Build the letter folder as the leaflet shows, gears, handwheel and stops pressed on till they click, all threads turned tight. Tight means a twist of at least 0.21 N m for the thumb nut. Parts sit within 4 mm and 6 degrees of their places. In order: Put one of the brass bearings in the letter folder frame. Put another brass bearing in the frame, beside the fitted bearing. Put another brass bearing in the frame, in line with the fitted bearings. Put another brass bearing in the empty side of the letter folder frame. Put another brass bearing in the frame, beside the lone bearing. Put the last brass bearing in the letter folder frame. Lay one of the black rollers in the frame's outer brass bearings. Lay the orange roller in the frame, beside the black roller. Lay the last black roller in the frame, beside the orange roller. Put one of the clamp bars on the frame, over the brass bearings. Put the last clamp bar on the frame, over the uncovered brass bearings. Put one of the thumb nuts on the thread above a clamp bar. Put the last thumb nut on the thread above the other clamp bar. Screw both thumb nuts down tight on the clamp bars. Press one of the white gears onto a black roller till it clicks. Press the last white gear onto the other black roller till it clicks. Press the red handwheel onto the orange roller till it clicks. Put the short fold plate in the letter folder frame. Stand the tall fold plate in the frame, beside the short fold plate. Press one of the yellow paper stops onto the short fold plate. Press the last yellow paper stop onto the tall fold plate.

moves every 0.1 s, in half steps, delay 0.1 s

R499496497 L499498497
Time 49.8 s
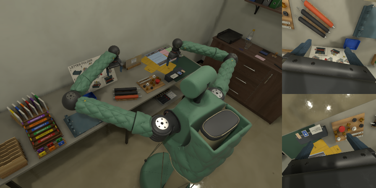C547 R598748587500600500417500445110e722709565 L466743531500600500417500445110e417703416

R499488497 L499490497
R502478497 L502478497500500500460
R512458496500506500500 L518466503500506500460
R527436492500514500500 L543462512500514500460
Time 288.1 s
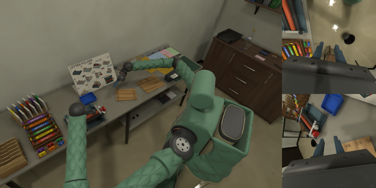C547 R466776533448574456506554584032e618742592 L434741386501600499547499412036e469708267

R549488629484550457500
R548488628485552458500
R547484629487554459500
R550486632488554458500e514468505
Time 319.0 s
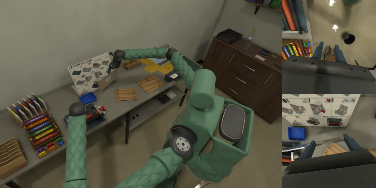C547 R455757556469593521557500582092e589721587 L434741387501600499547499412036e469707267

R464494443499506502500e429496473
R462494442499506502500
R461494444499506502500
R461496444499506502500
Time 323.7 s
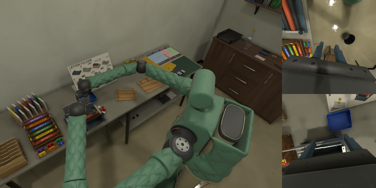C547 R406776489476592531576498565092e526726541 L434741386500600499547499412036e469707267

R507526505
R507524505496500502500
R505516503
hold
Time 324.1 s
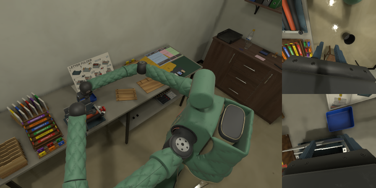C547 R406782490475592529576500565092e527730543 L434741387500600499547499412036e469707267

hold
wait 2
R503498499500500500510
hold
hold
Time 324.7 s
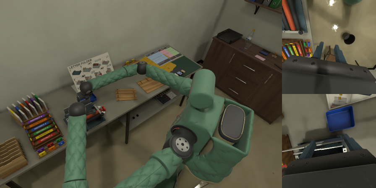C547 R406782490475592529576500565098e527730543 L434741387500600499547499412036e469707267

hold
R503496502
R503486502
R503468502
R507440505502498501500
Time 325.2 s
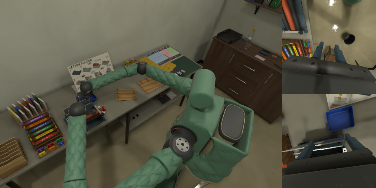C547 R406781490475592529576500565102e527729543 L434742387501600499547499412036e469707267

R516418511503492499460
R542416538506478492460
R568428567509462487460
R584462590513452485460
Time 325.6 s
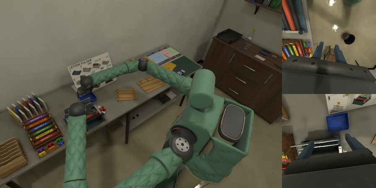C547 R412766495475592530569495573089e534720551 L434742386501600499547499411036e468707267

R590488599514446483472
R589504603515444481500
R588508605516442480500
R585510602516444480500
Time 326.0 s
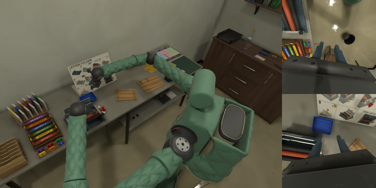C547 R429764515474592530535480592050e553716569 L435741387500600499547499412036e469707267

R583510606515444481500
R581510612515444481500e595490556
R578512612515442481500e591488548
R574510614516442480500
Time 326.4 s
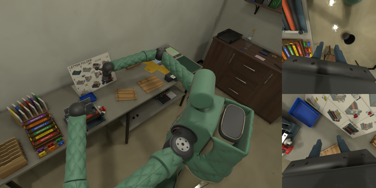C547 R447767540474592530488466593050e575714581 L435742387501600499547499412036e469708267

R572510618516442480500
R567510614515442481500
R565508618515442481500
R561510622516442480500e579496523
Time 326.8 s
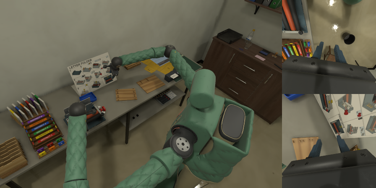C547 R459769560475592529452462579050e595713589 L434741387500600499547499412036e469707267

R558512623516442480500e568496518
R554510622515440481500e563500514
R552510621515442481500e554500510
R549512626515442481500 Le491498513
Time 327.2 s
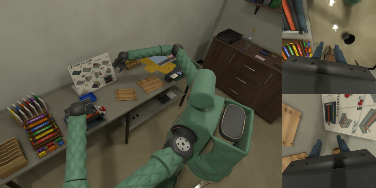C547 R471772586475592529420463547050e611711593 L434741387500600499547499412036e469707267

R545508628515442481500
R541508628515442481500
R539514627515442481500
R533510628517442483500
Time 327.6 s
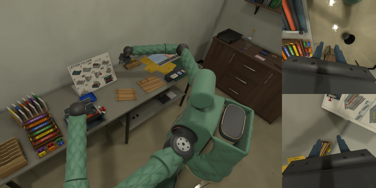C547 R480774612475593529404473506050e621712594 L435741387500600499547499412036e469707267

R531510628517444483500
R528516629517444483500
R524524624515444481500
R521542617514448483500e463516497
